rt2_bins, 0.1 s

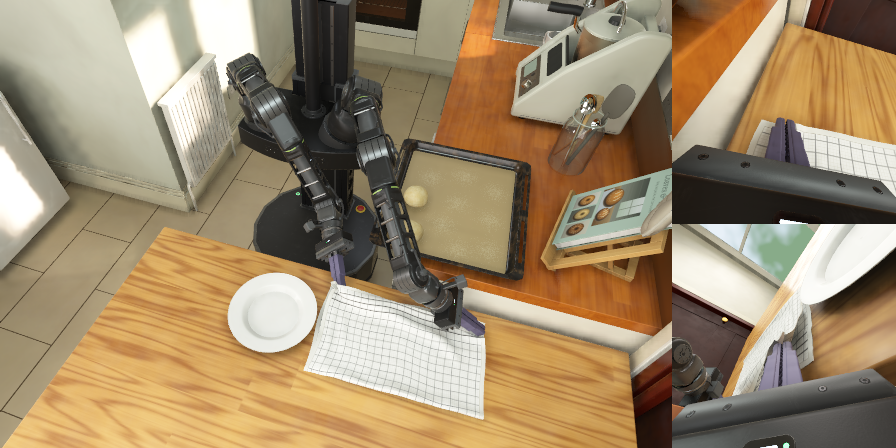R 594 300 29, 89 43 -18, 20 -69 -70, 2. L 610 685 25, -5 76 -64, 100 6 0, 2. Camera 1251 499 1112, -61 -20 -77, -31 95 0

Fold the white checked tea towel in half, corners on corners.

0 128 128 128 128 128 128 255 132 128 128 128 129 123 245
